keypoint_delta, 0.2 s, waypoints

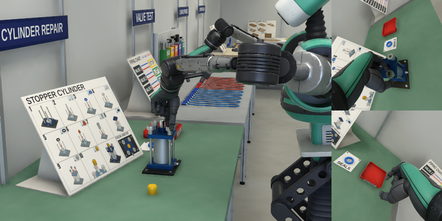R 113 294 1867, 0 100 0, -98 0 21, 23, tips 15 20 124, 15 73 125, 6 44 75, -10 40 66, -22 39 60. L 12 372 1459, -1 100 -1, 27 -1 -96, 17, tips 15 -24 124, 15 -69 125, 7 -45 72, -10 -41 65, -22 -40 58. Base. Camera 525, 0 22 98, 100 0 0

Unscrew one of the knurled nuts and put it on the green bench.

R500500501495500500504500498t500500500i500499500m501500500r500500500l500500500 L499499501487501506516500499t499500500i500501500m499500501r500500500l501500501 B500500500
